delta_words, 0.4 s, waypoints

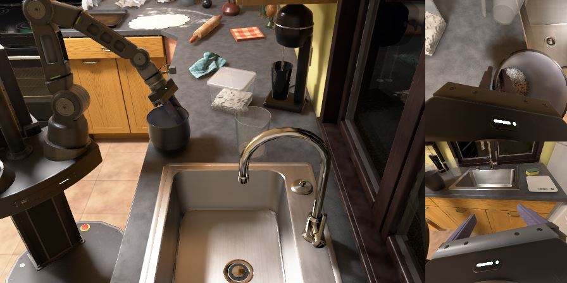R -583 681 493, 87 46 17, 25 -10 -96, 110. L -139 768 1154, 49 85 -21, -39 0 -92, 21. Camera 1758, -2 60 80, 100 4 0

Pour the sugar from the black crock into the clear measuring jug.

R right 0 L right 0 tipaway 0 close 21
